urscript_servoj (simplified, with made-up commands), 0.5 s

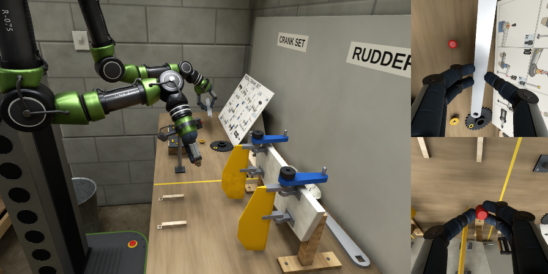R joints -19 -11 110 -42 -90 -78, 450 -179 146, 28 5 -96, -17 99 0, 8, tips 0 -12 144, 12 13 146, -12 13 146. L joints 25 2 88 32 -40 132, 573 409 120, 30 11 -95, 95 -10 29, 14, tips 0 16 144, 12 -15 146, -12 -15 146. Torso joints 777. Base. Camera 379 -832 539, 13 89 -43, 99 -13 3
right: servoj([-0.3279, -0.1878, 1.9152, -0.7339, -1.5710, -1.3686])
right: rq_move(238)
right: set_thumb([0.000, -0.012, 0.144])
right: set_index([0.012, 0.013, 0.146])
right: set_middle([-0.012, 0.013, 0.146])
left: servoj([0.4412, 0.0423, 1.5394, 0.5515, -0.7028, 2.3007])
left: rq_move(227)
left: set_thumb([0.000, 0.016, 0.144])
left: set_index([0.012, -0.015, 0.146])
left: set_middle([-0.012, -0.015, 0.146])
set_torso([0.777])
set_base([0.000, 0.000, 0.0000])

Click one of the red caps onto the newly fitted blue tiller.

right: servoj([-0.3206, -0.2099, 1.9555, -0.7413, -1.5726, -1.3592])
right: rq_move(255)
right: set_thumb([0.000, 0.007, 0.135])
right: set_index([0.012, -0.002, 0.140])
right: set_middle([-0.012, -0.002, 0.140])
left: servoj([0.4417, 0.0416, 1.5411, 0.5521, -0.7034, 2.3004])
left: rq_move(255)
left: set_thumb([0.000, -0.006, 0.134])
left: set_index([0.012, 0.006, 0.136])
left: set_middle([-0.012, 0.004, 0.137])
set_base([0.000, 0.000, -0.0001])
